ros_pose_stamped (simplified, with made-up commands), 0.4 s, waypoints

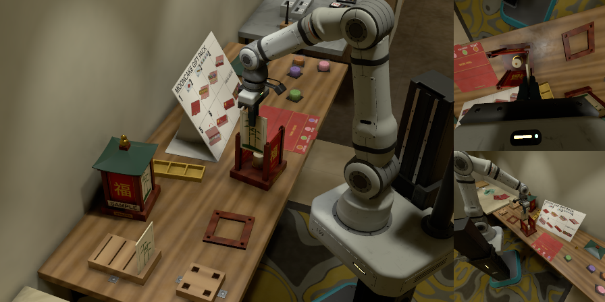R 165 -382 239, 0 1 -100, 90 44 0, 2. Base. Camera 1015 732 1242, -44 -65 -62, -83 56 1
pose: {position: {x: 0.1653, y: -0.3817, z: 0.2391}, orientation: {x: -0.527, y: -0.850, z: -0.005, w: 0.004}}
gripper: {position: 0.0021}
base: {forward: 0.0000, left: 0.0000, turn_left: 0.000}

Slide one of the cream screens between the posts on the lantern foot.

pose: {position: {x: 0.1656, y: -0.3811, z: 0.1680}, orientation: {x: -0.527, y: -0.850, z: -0.004, w: 0.004}}
gripper: {position: 0.0001}
base: {forward: -0.0001, left: 0.0000, turn_left: 0.000}
